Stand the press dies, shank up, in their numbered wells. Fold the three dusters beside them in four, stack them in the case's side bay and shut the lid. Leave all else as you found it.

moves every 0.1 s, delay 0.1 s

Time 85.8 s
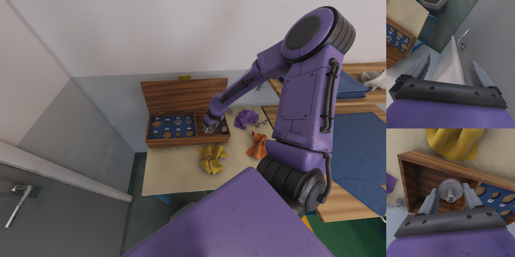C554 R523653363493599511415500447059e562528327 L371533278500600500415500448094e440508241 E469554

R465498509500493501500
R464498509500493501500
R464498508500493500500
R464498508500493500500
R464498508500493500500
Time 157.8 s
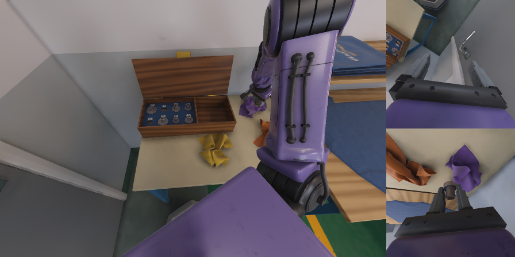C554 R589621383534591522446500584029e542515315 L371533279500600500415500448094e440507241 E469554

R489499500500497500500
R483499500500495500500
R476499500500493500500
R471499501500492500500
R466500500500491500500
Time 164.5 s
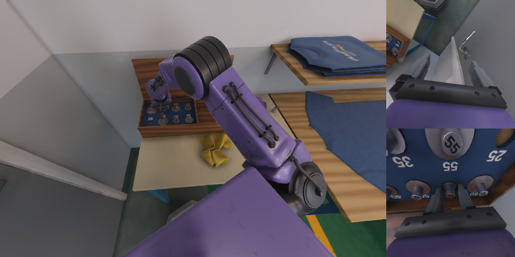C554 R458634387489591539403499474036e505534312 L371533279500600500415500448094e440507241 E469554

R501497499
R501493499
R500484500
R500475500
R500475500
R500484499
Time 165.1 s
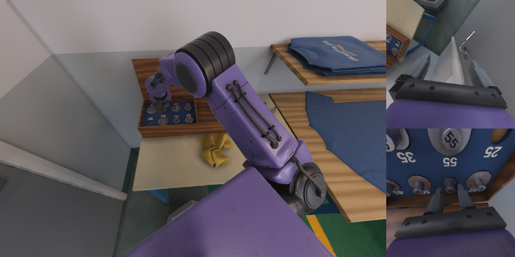C554 R458630387489591539403499474036e506531311 L371533279500600500415500448094e440507241 E469554

hold
hold
hold
hold
R505497498
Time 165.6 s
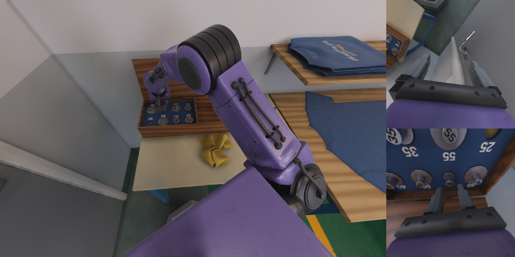C554 R458626387489591539403499474036e507529310 L371533279500600500415500448094e440507241 E469554

R511493496
R522488494500501500500
R532485492500503500500
R546487493501509499500
R555492496502515499500
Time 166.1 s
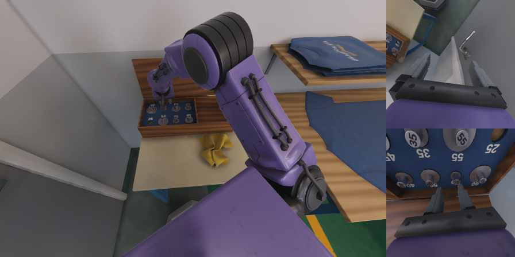C554 R465622385489591540403499475036e511523308 L371533279500600500415500448094e440507241 E469554

R560497498502519499500
R562500499502520499500
R563501500502521499500
R563501500502521498500
R562500499502521498500
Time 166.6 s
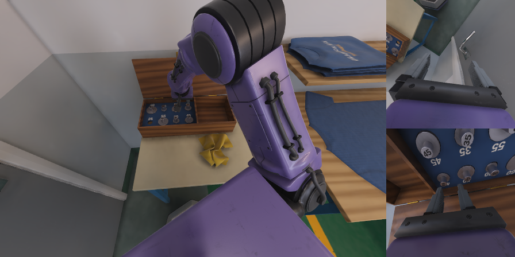C554 R488620384500590543400500499036e514516301 L371533279500600500415500448094e440507241 E469554

R562500499502521499500
R562500499502521499500
R563500499502521499500
R563500499502520498500
R562500499502520498503e505500506
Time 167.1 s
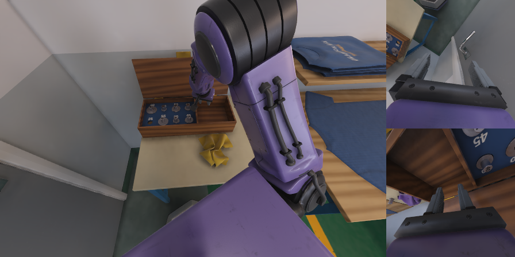C554 R517621384515589544405501531036e515515299 L371533279500600500415500448094e440507241 E469554

R562500498502521499500e506501509
R562500498502521499500
R562500498502521499500
R562501498502521498500
R562501498502521498500
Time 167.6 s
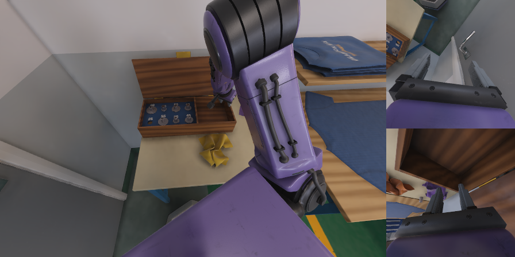C554 R545621383530587539420501560039e518515303 L371533279500600500414500448094e440507241 E469554

R561502498502520498500
R559504500502519499500
R558507502502517498500
R555510505502514498500
R553513507501512498500
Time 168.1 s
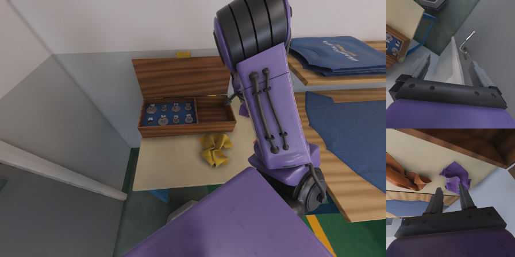C554 R575622383543585529445500584039e522519312 L371533279500600500415500448094e440507241 E469554

R551515508501510498500
R551517509501510497500
R550518509501509497500
R549518510501509498500
R544517510501507498500
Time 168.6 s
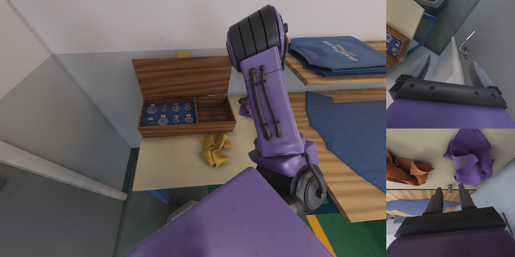C554 R599629386551583522460500592039e532528325 L371533279500600500415500448094e440507241 E469554

R538515510501504499500
R532514510
R528513511
R525513510
R522511510
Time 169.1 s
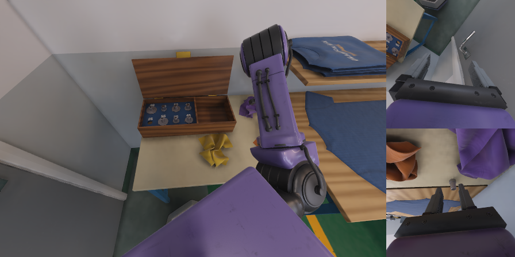C554 R617636390553583519467500594039e543536334 L371533279500600500415500448094e440507241 E469554

R517509507
R511505505
R505502502
hold
hold
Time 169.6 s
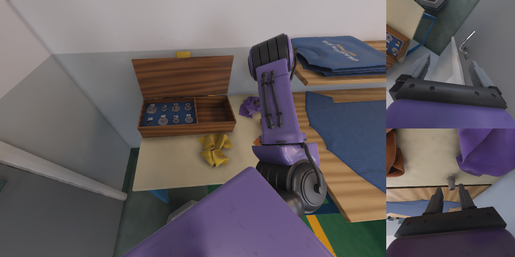C554 R624640393553583519466500594039e550541336 L371533279500600500415500448094e440507241 E469554

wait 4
R499500500
hold
hold
hold
R501502501
R503504502
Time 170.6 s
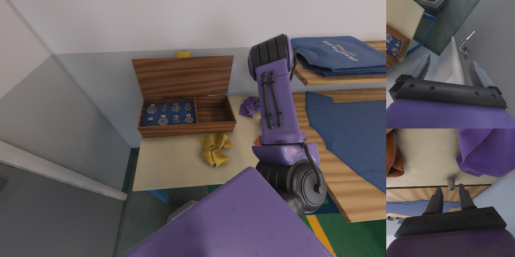C554 R624640394553583519466500594039e550541336 L371533279500600500415500448094e440507241 E469554

R506508503499500501500
R508510504499500502500
R510513504499500503500
R511513504
R509513503500500502500
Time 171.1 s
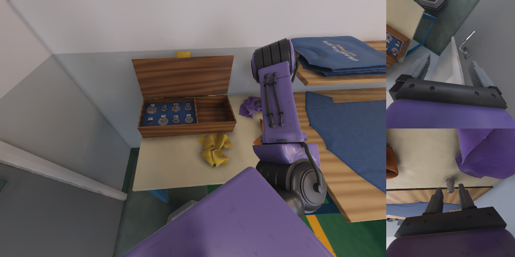C554 R626644395551584518466500594039e554544338 L371533279500600500415500448094e440507241 E469554

R507512503
R505509502
R503507501
hold
R500501500
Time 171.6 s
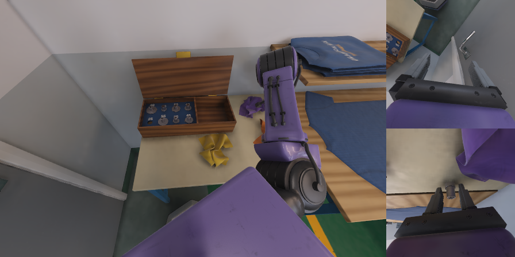C554 R630649396550585518466500594039e558548339 L371533279500600500415500448094e440507241 E469554

hold
hold
R500500500500500500461
hold
hold
hold
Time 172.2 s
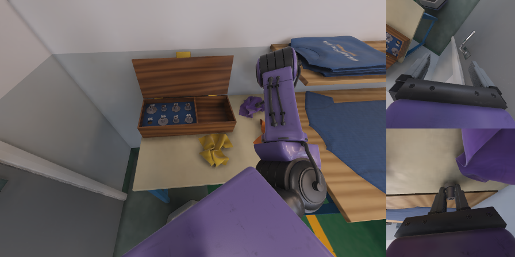C554 R630649396550585518466500594023e558549339 L371533279500600500415500448094e440507241 E469554

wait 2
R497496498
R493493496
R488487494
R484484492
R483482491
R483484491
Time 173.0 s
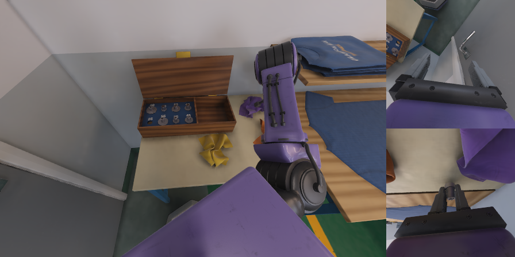C554 R627646395550585518466500594023e555544338 L371533279500600500415500448094e440507241 E469554

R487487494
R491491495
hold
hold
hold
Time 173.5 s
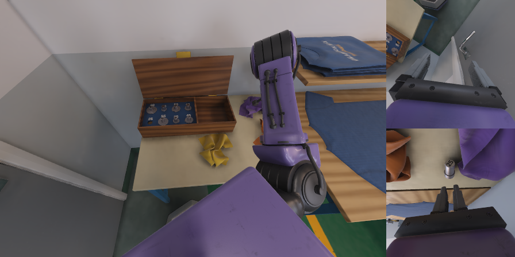C554 R621640392550585518466500594001e550539335 L371533279500600500415500448094e440507241 E469554

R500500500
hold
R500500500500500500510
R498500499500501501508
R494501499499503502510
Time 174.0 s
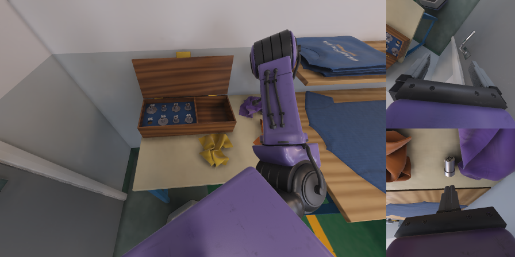C554 R621640392550585518466500594000e550539335 L371533279500600500415500448094e440507241 E469554

R488503498499506505500
R481505497498509508517
R477506496497512510500
R476508496497513510500
R484511497498510508500
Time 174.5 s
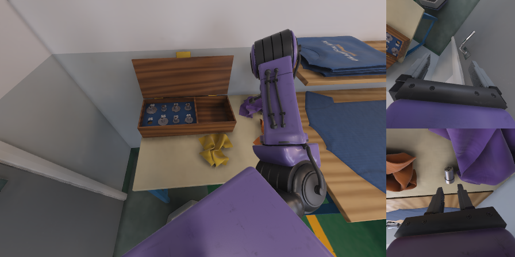C554 R616641391545588513474499597034e550538335 L371533279500600500415500448094e440507241 E469554

R495514498
R503515499
R506514500
R505511501500500500500
R503508501
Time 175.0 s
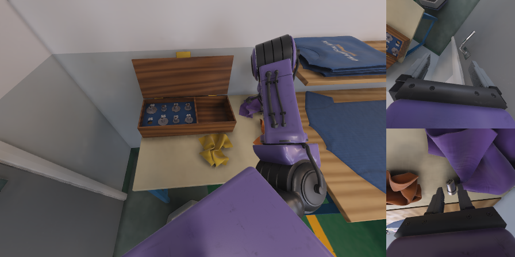C554 R612647390538592506485500599034e552542337 L371533279500600500415500448094e440507241 E469554

R501504501
hold
hold
R500500500500500500466
hold
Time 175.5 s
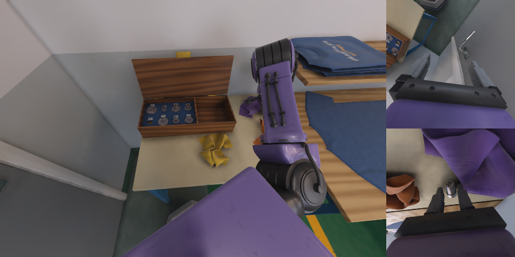C554 R613650390538592506485500599034e552543338 L371533279500600500415500448094e440507241 E469554

hold
hold
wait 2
R498496497
R495493494
R491487491
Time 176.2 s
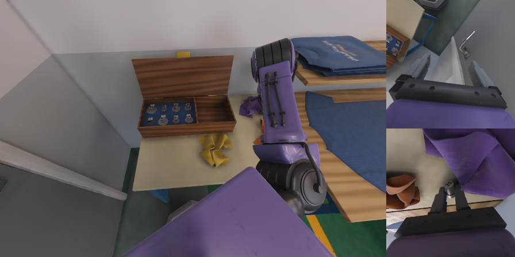C554 R612649390538592506485500599024e552543337 L371533279500600500415500448094e440507241 E469554

R488484488
R487482487
R487483488
R490487491
R493491493
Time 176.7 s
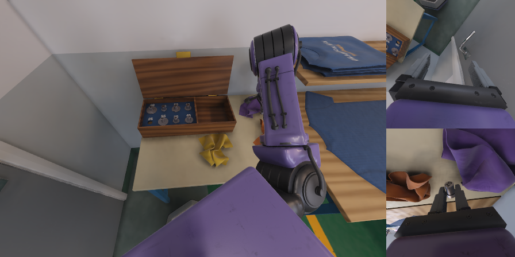C554 R607642385538592506485500599024e548536334 L371533279500600500415500448094e440507241 E469554

hold
hold
R500499500
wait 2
R493499498500500502500
R485499495499500504500
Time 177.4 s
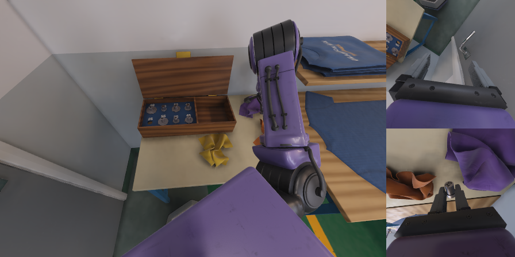C554 R606641384538592506485500599024e546533332 L371533279500600500415500448094e440507241 E469554

R472498492499500508500
R462498488498500511500
R454498487498500514500
R453498485497500516500
R457499481497501518500
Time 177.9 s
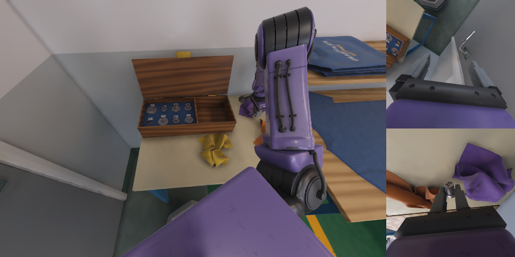C554 R593640380527596504485500599024e546527328 L371533279500600500415500448094e440507241 E469554

R464500476497502520500
R472501471497502521500
R476502468497503523500
R479502467497503523500
R479501467497503523500
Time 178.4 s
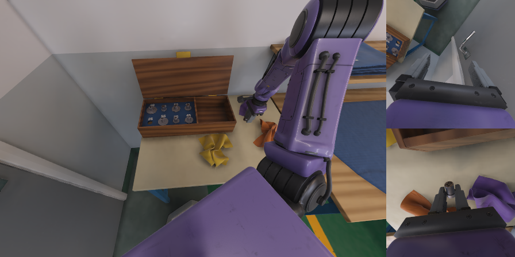C554 R576640368493600500488500599024e559520321 L371533279500600500415500448094e440507241 E469554

R479501468497503523500
R479501469497503523500e541503484
R481503474498503523500e533508490
R485504480499503523500e527512497
R488506484499504523500e524517502
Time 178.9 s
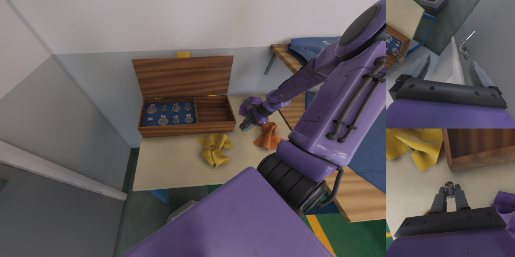C554 R567641354458591497493500600024e579520313 L371533279500600500415500448094e440507241 E469554

R489506487499504523500e522520505
R490507488499504523500e520523507
R491506489499503522500e518524509
R493507490499503519500e514523510
R494507491500502515500e511521510
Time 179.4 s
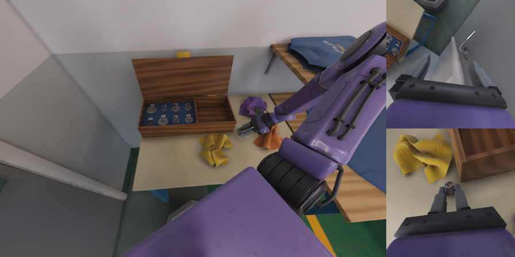C554 R562644348429570499499500600024e588528315 L371533279500600500415500448094e440508241 E469554

R496509494500502509500e505517509
R498509497e501512508
R500508499e497507508
R500505500500500500500e496504507
hold
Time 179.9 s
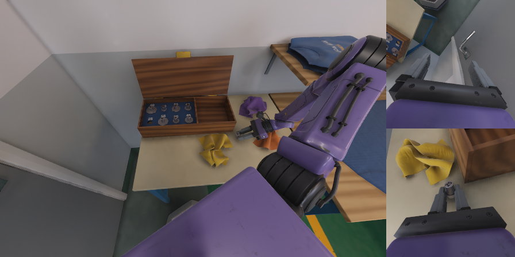C554 R561648347422562501501500600024e591535319 L371533279500600500414500448094e440508241 E469554

hold
hold
R500500500500500500513
hold
hold
hold
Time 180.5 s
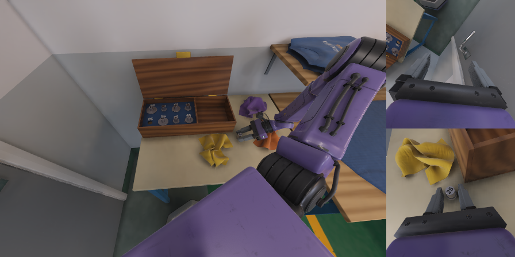C554 R561649347422562501501500600037e590536320 L371533279500600500415500448094e440507241 E469554

hold
hold
R500500500500500497500
R501500500500500493500
R502499500500500488500
R503498500500500483500
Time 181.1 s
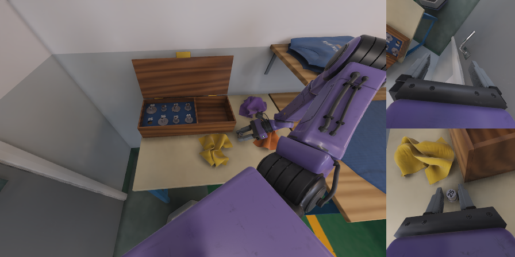C554 R561649347424565501501500600037e589535320 L371533279500600500415500448094e440507241 E469554

R503498501500500480500
R504499501500499478500
R503501500500500478500
R503502500500500478500
R502503500500500478500
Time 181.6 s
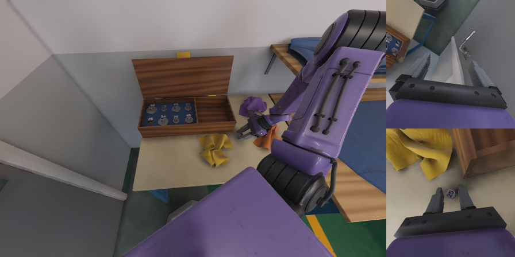C554 R563648347446584501501500600037e574524321 L371533279500600500415500448094e440508241 E469554

R502504500499500478500
R502504500499500479500
R501503500500500481500
R501502500500500486500
R501502500500500491500
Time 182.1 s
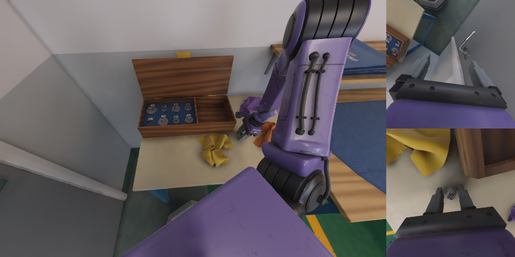C554 R564650347477597500501500600037e554520321 L371533279500600500415500448094e440507241 E469554

R501501500
hold
hold
hold
hold
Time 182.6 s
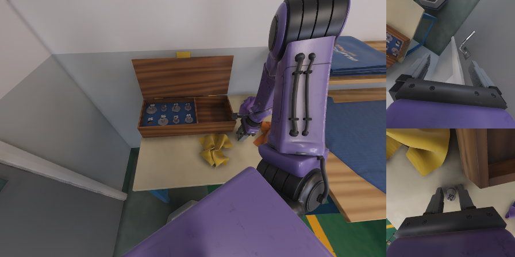C554 R564651347485599500501500600037e549520322 L371533279500600500415500448094e440507241 E469554

R500500500500500499463
hold
hold
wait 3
R500495499
R500489499
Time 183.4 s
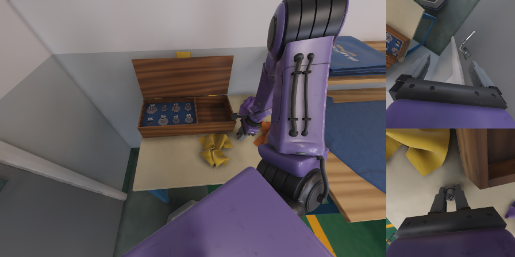C554 R564651347486599500501500600024e548520322 L371533279500600500415500448094e440508241 E469554

R500482498e489490488
R500479497e487489486
R500481497e489490487
R500486498e492493490
R500492499e496497495
